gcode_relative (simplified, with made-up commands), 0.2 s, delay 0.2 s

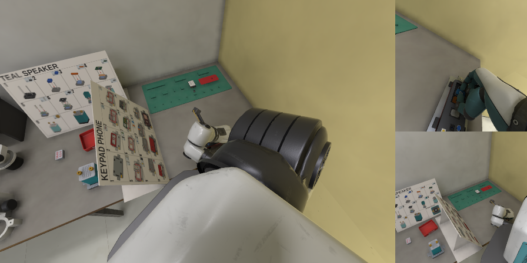R 176 -392 22, 9 -14 -99, -51 -86 8, 3, tips 17 33 106, 18 58 108, 6 44 71, -10 40 63, -21 39 57. Base. Head -50 60. Camera 32 -55 684, 32 -38 -87, -76 -64 0

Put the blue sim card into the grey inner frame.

G91 G1 X0.0 Y-0.4 Z-0.3 A0.0 B0.0 C0.0 S1.6
